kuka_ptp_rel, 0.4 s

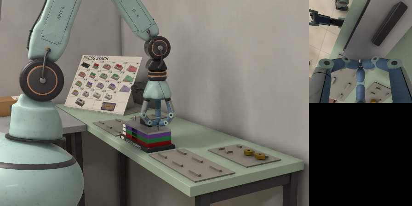R joints 31 7 131 10 34 -16, 274 -174 80, 0 0 -100, 92 -39 0, 10, tips 0 -12 132, 11 7 132, -11 7 132. Torso joints 206. Base. Camera -693 -953 374, 76 62 -17, 63 -78 -2

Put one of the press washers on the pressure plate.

PTP_REL {A1 -0.09, A2 0.75, A3 0.29, A4 0.25, A5 -1.02, A6 -0.21}
GRIP(0.0)
